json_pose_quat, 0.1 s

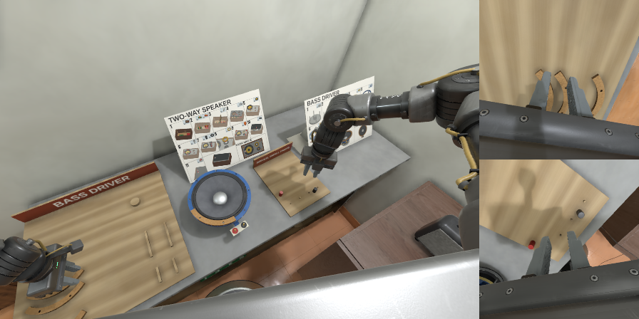R 504 -343 132, 0 0 -100, -40 -92 0, 26. L 285 458 93, 0 0 -100, -98 -21 0, 26. Base. Camera 124 -11 764, 61 -9 -79, -15 -99 0
{"right": {"position": [0.504, -0.343, 0.132], "rotation": [0.001, -0.979, 0.204, 0.001], "gripper": 0.026}, "left": {"position": [0.285, 0.458, 0.093], "rotation": [0.001, 0.778, -0.628, -0.001], "gripper": 0.026}, "base": [0.000, 0.000, 0.000]}

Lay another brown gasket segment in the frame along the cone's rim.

{"right": {"position": [0.504, -0.344, 0.131]}, "left": {"position": [0.272, 0.514, 0.086], "rotation": [0.002, 0.802, -0.597, -0.001]}}
